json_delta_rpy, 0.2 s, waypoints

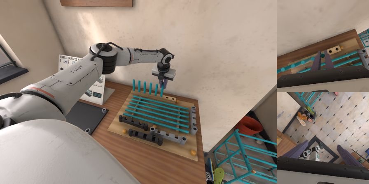R 300 -420 266, 0 0 -100, -57 -82 0, 128. L 704 309 124, 34 6 -94, 16 -99 0, 15. Base. Head 40 40. Camera 135 55 574, 59 49 -64, 64 -77 0

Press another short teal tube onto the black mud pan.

{"right": {"position": {"x": -0.1, "y": 0.0, "z": 0.0}}, "left": {"position": {"x": -15.5, "y": 6.0, "z": 26.8}, "rotation": {"roll": 0.0, "pitch": 0.1, "yaw": 0.0}, "grip": 0.00}, "head": {"pan": -0.1, "tilt": 0.0}}
